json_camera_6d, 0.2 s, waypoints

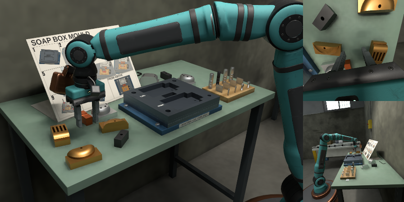R -202 61 931, -4 91 42, -72 27 -64, 49. Camera 1332, 3 -91 -42
{"arm": {"position": [-0.202, 0.061, 0.931], "rotation": [0.689, 0.329, -0.646, -0.724, 0.265, -0.637], "gripper": 0.049}}

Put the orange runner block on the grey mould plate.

{"arm": {"position": [-0.203, 0.057, 0.934], "rotation": [0.735, 0.309, -0.603, -0.677, 0.287, -0.678], "gripper": 0.049}}
